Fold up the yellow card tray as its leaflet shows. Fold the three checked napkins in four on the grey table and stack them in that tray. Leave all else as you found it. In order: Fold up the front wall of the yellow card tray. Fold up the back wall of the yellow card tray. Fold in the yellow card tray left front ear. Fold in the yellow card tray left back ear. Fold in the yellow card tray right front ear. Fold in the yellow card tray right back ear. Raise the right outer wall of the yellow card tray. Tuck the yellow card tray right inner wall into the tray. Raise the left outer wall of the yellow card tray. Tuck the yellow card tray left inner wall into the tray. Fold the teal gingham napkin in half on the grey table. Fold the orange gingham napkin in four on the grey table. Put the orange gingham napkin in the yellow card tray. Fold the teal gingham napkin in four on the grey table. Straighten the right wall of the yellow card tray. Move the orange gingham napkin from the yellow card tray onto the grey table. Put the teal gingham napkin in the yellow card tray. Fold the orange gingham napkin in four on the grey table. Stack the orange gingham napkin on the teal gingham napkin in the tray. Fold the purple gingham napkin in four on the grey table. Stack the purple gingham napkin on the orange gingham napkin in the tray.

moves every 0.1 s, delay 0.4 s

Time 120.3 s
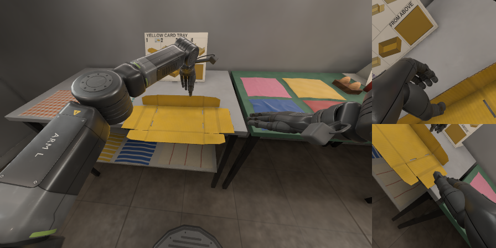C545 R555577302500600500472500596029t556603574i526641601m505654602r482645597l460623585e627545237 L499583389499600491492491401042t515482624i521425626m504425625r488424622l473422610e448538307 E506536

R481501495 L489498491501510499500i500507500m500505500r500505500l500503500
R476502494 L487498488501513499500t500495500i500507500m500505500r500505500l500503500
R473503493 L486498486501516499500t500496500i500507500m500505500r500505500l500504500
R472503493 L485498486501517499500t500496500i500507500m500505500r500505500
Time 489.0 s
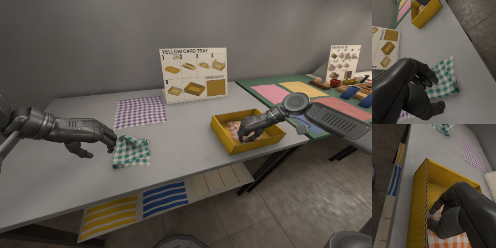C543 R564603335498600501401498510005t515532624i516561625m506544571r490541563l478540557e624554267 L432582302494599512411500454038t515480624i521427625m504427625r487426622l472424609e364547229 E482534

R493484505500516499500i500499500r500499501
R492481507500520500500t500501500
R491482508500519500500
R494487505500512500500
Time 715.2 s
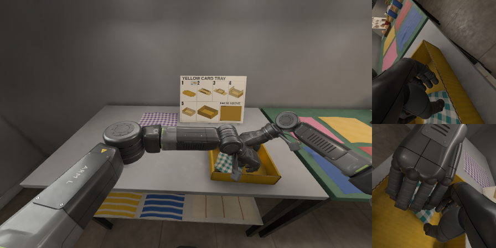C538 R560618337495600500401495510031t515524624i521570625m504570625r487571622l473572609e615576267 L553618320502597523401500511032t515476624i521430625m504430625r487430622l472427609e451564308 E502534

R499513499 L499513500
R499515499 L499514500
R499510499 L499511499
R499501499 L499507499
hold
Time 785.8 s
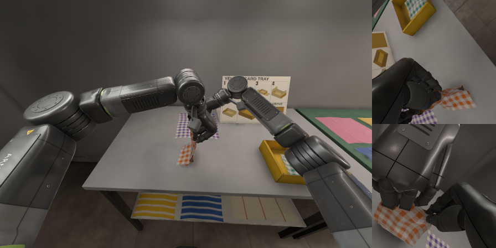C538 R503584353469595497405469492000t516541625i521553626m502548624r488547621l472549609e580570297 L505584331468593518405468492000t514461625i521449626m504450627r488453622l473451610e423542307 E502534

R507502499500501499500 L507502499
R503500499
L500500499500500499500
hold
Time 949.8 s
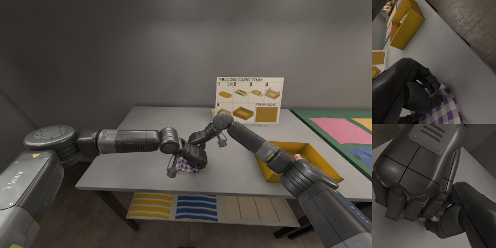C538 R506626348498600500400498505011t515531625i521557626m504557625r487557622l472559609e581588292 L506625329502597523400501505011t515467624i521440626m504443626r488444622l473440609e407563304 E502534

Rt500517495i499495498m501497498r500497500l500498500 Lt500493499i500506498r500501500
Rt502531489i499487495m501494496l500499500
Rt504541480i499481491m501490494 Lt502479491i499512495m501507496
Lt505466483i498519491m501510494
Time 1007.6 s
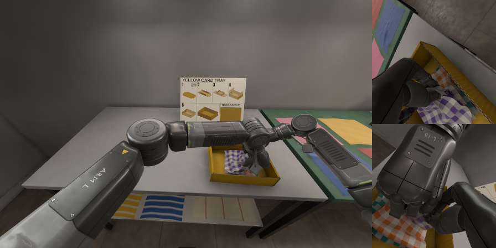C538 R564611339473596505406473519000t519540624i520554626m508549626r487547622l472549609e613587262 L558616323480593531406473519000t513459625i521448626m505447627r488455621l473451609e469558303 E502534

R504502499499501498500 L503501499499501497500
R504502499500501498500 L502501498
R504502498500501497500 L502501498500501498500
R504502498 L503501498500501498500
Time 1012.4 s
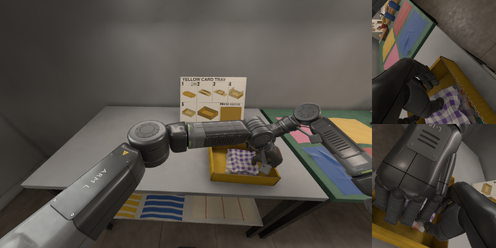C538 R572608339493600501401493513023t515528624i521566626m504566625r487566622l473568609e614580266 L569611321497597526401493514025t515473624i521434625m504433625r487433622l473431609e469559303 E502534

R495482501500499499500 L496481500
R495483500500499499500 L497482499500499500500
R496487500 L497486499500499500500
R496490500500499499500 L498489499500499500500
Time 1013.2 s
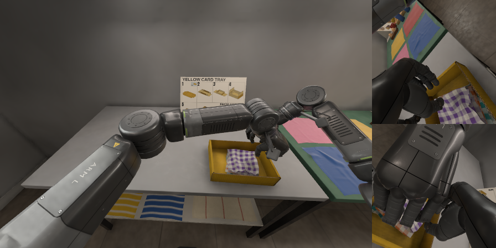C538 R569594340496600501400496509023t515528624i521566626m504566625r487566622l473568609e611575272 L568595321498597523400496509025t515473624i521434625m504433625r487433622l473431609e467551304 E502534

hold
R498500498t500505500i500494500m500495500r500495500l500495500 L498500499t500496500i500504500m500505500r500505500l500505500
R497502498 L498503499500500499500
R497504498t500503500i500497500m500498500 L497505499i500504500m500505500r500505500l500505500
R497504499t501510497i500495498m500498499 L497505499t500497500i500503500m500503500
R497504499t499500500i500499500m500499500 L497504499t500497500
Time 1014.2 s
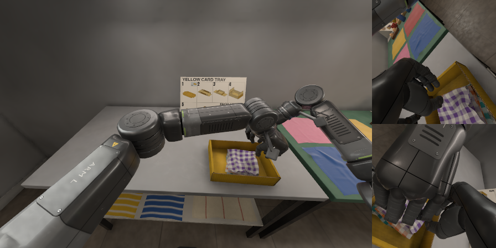C538 R568595340497600500400497508013t515533624i521560625m504562625r487562622l473563609e611576272 L567595322499597523400497509016t515469624i521438625m504438625r487438622l473436609e466552304 E502534

R497504498500500499500 L497505498t500501501i500499501m500499500
R497504498 L497504498500500499500t500500501i500499501m500501500
R497505499 L497505499t500495499i500502500m500502500
R497505499t500499500 L497505500t499503501i500498500m500499500
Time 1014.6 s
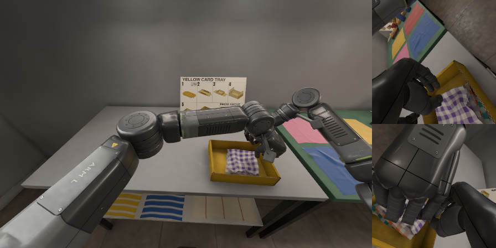C538 R568597340498600500400498508000t516542621i521555624m504558624r487561622l473563609e611576272 L566598321500597523400498508012t515467624i521440625m504440625r487438622l473436609e465553305 E502534

R497504499 L497505499
R497504499500500499500 L497504498e499500500
R497505499 L497504498500500499500e498500501
R497505499 L497504499
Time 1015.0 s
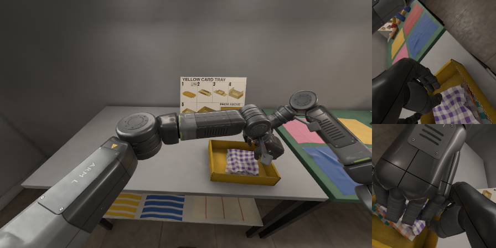C538 R567600339499600500400499508012t515534624i521560625m504560625r487561622l473563609e611578272 L566600321501597523400499509006t516463623i521442625m504441625r487438622l473436609e464555305 E502534

R497505498 L497505499
R498504499 L498504499
R498504499 L498505498
R498505499500500499500 L498505499500500499500
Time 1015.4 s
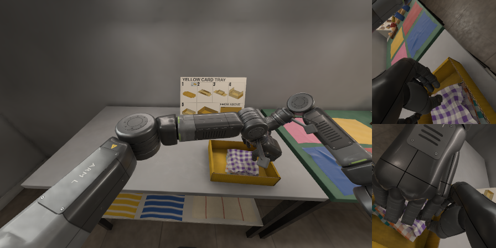C538 R566602339499600500400499508012t515533624i521560625m504560625r487561622l473563609e611578272 L565602321501597523400499509012t514467624i521439625m504440625r487438622l473436609e463555306 E502534

R498505498 L498505499
R498505498 L498505499
R498505499 L499505499
R499505499 L499505499
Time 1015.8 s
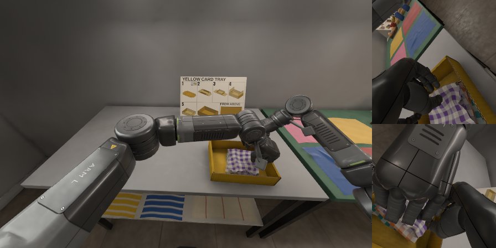C538 R566604339500600500400500508012t515533624i521560625m504560625r487561622l473563609e611579271 L564604321501597523400499509013t514467624i521439625m504439625r487438622l473436609e462556306 E502534

R499505499 L499505499
R499505499 L498505499
R499505499 L498505499
R499505499e501499498 L499504499
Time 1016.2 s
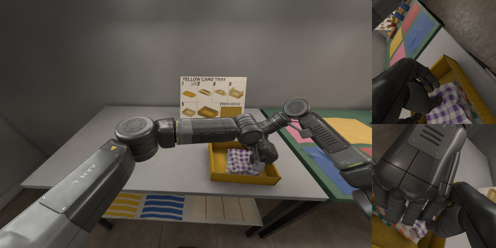C538 R565607339500600500400500508012t515533624i521560625m504560625r487561622l473563609e611580271 L564607321502597523400500509013t514467624i521439625m504439625r487438622l473436609e462558306 E502534

R499505499 L499504499
R499504499 L499504499
R499505499 L499506499
R499505499 L499505499
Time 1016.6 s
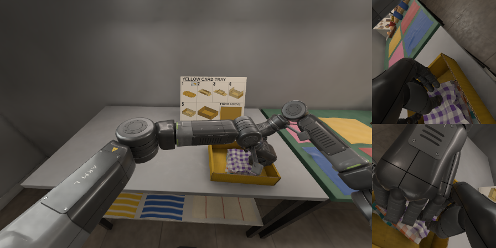C538 R565609339500600500400500508012t515533624i521560625m504560625r487561622l473563609e610581270 L564609321502597523400500509013t514467624i521439625m504439625r487438622l473436609e462559306 E502534

R499505499 L499505499
R499505499 L499505499
R499505499 L499505499
R498505499 L499505499
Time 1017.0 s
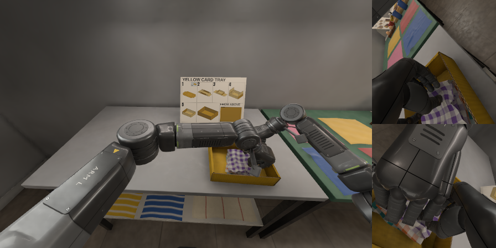C538 R565612339500600500400500508012t515533624i521560625m504560625r487561622l473563609e611582270 L564612321502597523400500509013t514467624i521439625m504439625r487438622l473436609e462561306 E502534

R498505499 L498505499
R499504499 L498505499
R499504499 L499504499
R499505499 L499504499
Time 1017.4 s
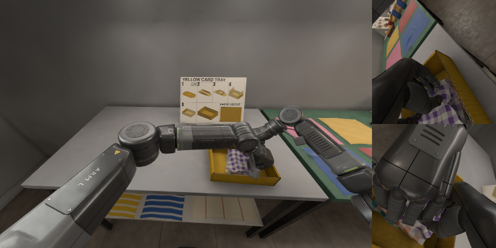C538 R565615339500600500400500508012t515533624i521560625m504560625r487561622l473563609e611583269 L564615321502597523400500509013t514467624i521439625m504439625r487438622l473436609e462563306 E502534

R499505499 L499504499
R499505499 L499505500
R499504500 L499504500
L499502499
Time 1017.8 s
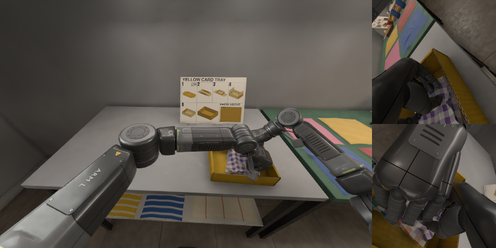C538 R565617339500600500400500508012t515533624i521560625m504560625r487561622l473563609e611584269 L564617321502597523400500509013t514467624i521439625m504439625r487438622l473436609e462564306 E502534

R499500499
hold
hold
hold
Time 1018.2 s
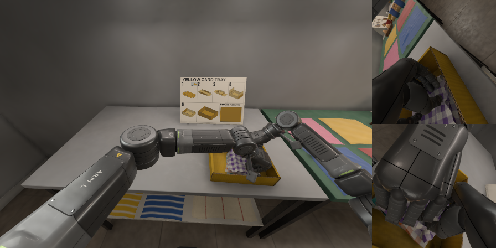C538 R565619339500600500400500508012t515533624i521560625m504560625r487561622l473563609e610585269 L564619321502597523400500509013t514467624i521439625m504439625r487438622l473436609e462565305 E502534

L499499499
L499500499
R499499499
R499500499 L499500499
L499500500
L499501500
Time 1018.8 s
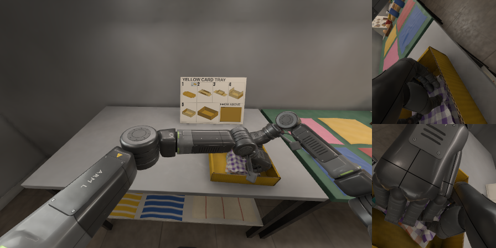C538 R565620339500600500400500508012t515533624i521560625m504560625r487561622l473563609e610585268 L564620321502597523400500509013t514467624i521439625m504439625r487438622l473436609e462566305 E502534

hold
L499500499
R499499499 L499500499
L499501499
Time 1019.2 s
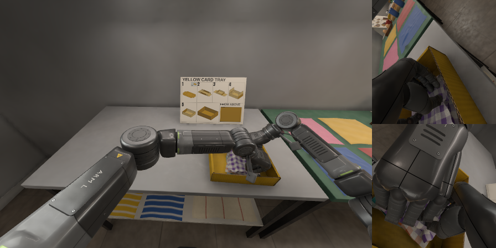C538 R565620339500600500400500508012t515533624i521560625m504560625r487561622l473563609e610585268 L564620321502597523400500509013t514467624i521439625m504439625r487438622l473436609e462566305 E502534

R499500499
L499500499
L499500500
hold
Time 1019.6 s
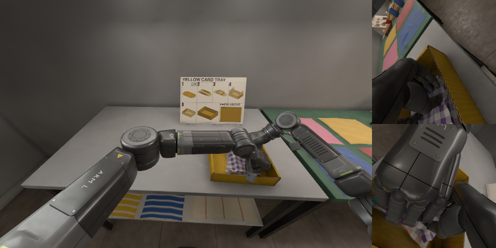C538 R565620339500600500400500508012t515533624i521560625m504560625r487561622l473563609e610585268 L564621322502597523400500509013t514467624i521439625m504439625r487438622l473436609e462566305 E502534

L499499499
hold
Li500500501
R499497499t500496500i500504500m500504500r500504500l500504500 L499497499t501504500i500496501m500496500r500496500l500496500
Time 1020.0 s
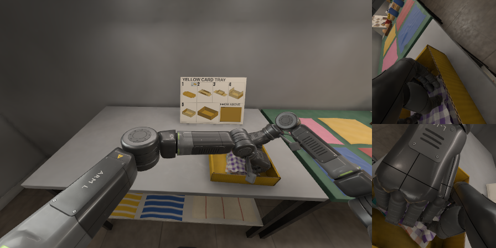C538 R565621339500600500400500508012t515533624i521560625m504560625r487561622l473563609e610585268 L564622322502597523400500509013t514467624i521439625m504439625r487438622l473436609e462567305 E502534

R499494499t500492500i500509500m500509500r500508500l500508500 L499494499t501508500i500490500m500492500r500492500l500492500
R500489499m500508500 L499489499i500489500
R500483499 L499484499t500505500i500494500
R499479499 L499479498i500499500
R499477499 L499477498i500502500
R500475500 L499475499
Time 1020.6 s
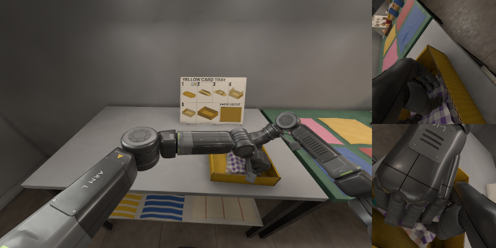C538 R565620339500600500400500508019t515530624i521564625m504564625r487565622l473567609e610585268 L564621322502597523400500509020t515470624i521436626m504436625r487435622l473433609e462566305 E502534

R501475500500500501500 L499475499
R501475500 L500475499500500501500
R502476499500500501500 L501475498
R503475500500500501500 L503475498500500501500
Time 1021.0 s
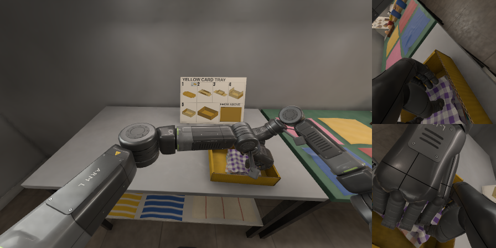C538 R565614339500600500400500508029t515525624i521569625m504569625r487569622l473571609e611582270 L564615321502597523400500509029t515475624i521430626m504432625r487431622l473429609e462563306 E502534

R503476500500500501500 L503475498500500501500e507483497
R503476501500500501500 L502476499500500502500
R502477500500500501500 L502476499
R502479500 L501479499e506483497
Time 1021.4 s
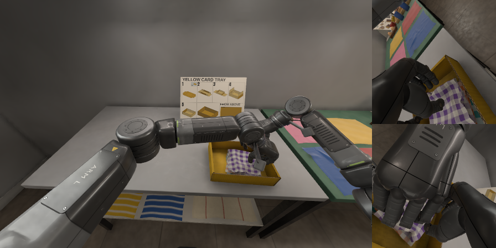C538 R566603339499600500400499508029t515525624i521569625m504569625r487569622l473571609e611579271 L564604321501597523400499508029t515475624i521431626m504432625r487431622l473429609e463558306 E502534

R501484500500500501500 L501483499500500501500e507483497
R501488500 L500487499e505486497
R500494499 Le504494498
hold
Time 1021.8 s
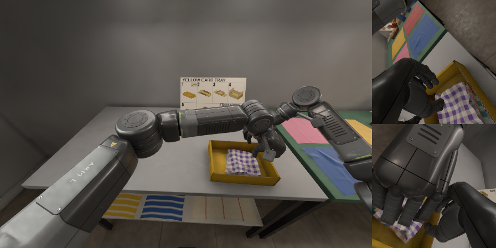C538 R568595340497600500400497508029t515525624i521569625m504569625r487569622l473571609e610576273 L566595321499597522400497508029t515475624i521431626m504432625r487431622l473429609e465552305 E502534

L499500499
hold
Rt500498500i500501500m500501500r500501500l500502500 Lt500501500i500499500m500499500r500499500l500499500
R500496499t500493500i500507500m500507500r500507500l500507500 L495497499t500507500i500494500m500493500r500493500l500493500
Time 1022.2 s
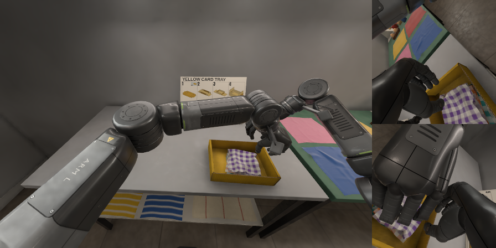C538 R568589340496600500400496508029t515525624i521569625m504569625r487569622l473571609e610574274 L566590321498597522400496508029t515475624i521431626m504432625r487431622l473429609e466546304 E502534

R501493498501500500500t500487500i500512500m500512500r500512500l501510500 L489493498501499499500t500512500i500488500m500488500r500488500l500488500
R502488498t500484500i500516500m500516500r500516500l500516500 L481489497t500516500i500484500m500484500r500484500l500484500
R503485497501500501500t500482500i500517500m500517500r500516500l500516498 L476486495501498499500t500518500i500483500m500483500r500484500l500487499
R505482497501500501500t500482500i500517500m500518500r500517500l499515496 L471484495501498499500t500518500i500483500m500482500r500483500l500488497
R506480496502500501500t501483500i500516500m500518500r501515500l500510496 L469482495501498498500t500517499i500484499m500482500r500484500l500488496
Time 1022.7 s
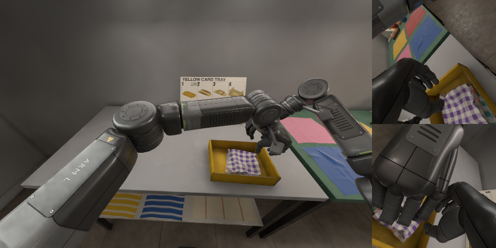C538 R568589340496600500400496508033t515523624i521571625m504571625r487571622l473573609e610574274 L566590321498597522400496509032t515477624i521429626m504430625r487429622l473427609e466546304 E502534

R507480495502500501500t500485499i500511500m500515500r501512500l499513494 L468483494501498498500t500515498i500489499m500485500r500486500l500489495e469488504
R507481494i500507499r500508500e505491496 L467483494501498499500i500493499r500491500e468486502
R508482492502501501500t500496499i500503499r500506499 L466485493501497499500i500495499l499496498
R508483489503503501500i500503499 L465486492501496499500l499497499
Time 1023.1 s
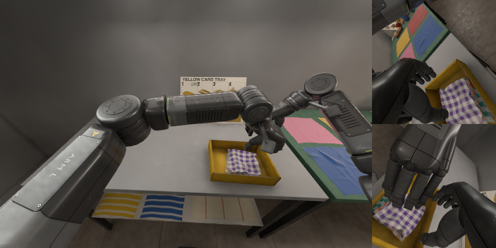C538 R570584339495600501400495508075t515502625i521592626m504592626r487592622l473592608e611572274 L558585320499597524400498506074t515498625i521408626m504409625r487408622l473409608e456543306 E502534

R509487487503505501500 L464490492501496499500
R510488485503505500500 L465491492502495499500
R510490484503506500500 L465493492501495500500
R511491484503506500500 L464493491501495500500
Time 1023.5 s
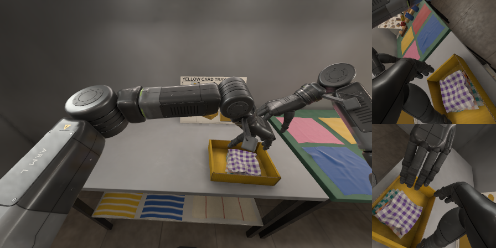C538 R573577337494600504401494508096t515488623i521604625m504606626r488605622l472604602e613568272 L545579318501597526400500503096t515512623i521395625m504394625r487394622l473398603e443538307 E502534

R510492483503506500500 L464493491501495499500e468494493
R510492483503505500500 L464493491501495499500e466493491
R510492483504506500500 L464494492501495499500
R510493484504506500500 L465494491501495500500
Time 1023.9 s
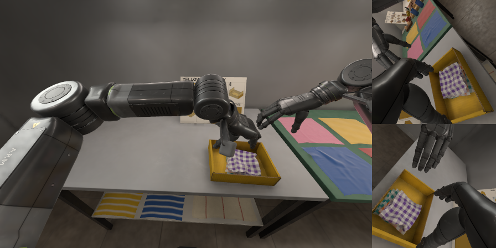C538 R577573333494599508401493514096t515488623i521606624m504607626r488607621l472604602e618567265 L533576316501596528400502497096t515512623i521394624m504394625r487394622l472397603e429535307 E502534

R511492483503506500500 L465493492502495499500
R511492483503505500500 L464493491502495499500
R510492483503506500500 L464494491501495499500
R509492483503506500500 L464494491501495500500
